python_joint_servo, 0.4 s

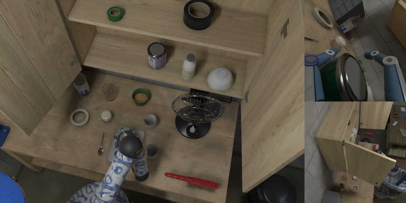R joints 5 52 -10 137 117 99 -123, 487 118 113, 64 77 -3, 68 -55 49, 74, tips 0 -55 146, 29 17 145, -40 23 146. Torso joints 583. Camera 32 -299 1616, 41 21 -89, 44 -90 -1
arm.servo_j([0.092, 0.907, -0.178, 2.387, 2.047, 1.736, -2.148])
arm.gripper.move(0.074)
arm.move_thumb(0.000, -0.055, 0.146)
arm.move_index(0.029, 0.017, 0.145)
arm.move_middle(-0.040, 0.023, 0.146)
torso.move(0.583)

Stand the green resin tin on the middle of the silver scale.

arm.servo_j([0.112, 0.792, -0.222, 2.447, 1.980, 1.722, -2.099])
arm.gripper.move(0.128)
arm.move_thumb(0.000, -0.076, 0.146)
arm.move_index(0.060, 0.035, 0.147)
arm.move_middle(-0.061, 0.036, 0.146)
